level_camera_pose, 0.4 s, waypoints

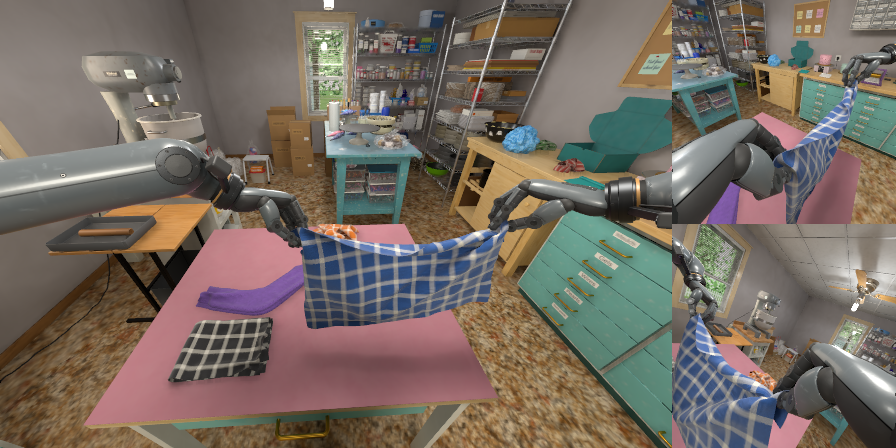R 312 244 351, -44 88 20, -45 -41 79, 0, tips 14 42 123, 24 51 125, 6 55 126, -13 47 121. L -75 273 340, 47 81 -36, -55 -5 -84, 0, tips 16 -45 120, 24 -57 124, 6 -56 123, -13 -53 121. Base. Head 0 34. Camera 729, 0 57 82, 100 0 0
R578561338456588520455459579000t500500500i500500500m500500500r500500500 L481568335547581464445495416000t500500500i500500500m500500500r500500500 B500500500 E500500

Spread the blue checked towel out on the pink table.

R581566336458588520457461581000t508534481i498478489m500487493r500501500 L481565332539584461440491420000t505476487i499518492m500507497 E500501
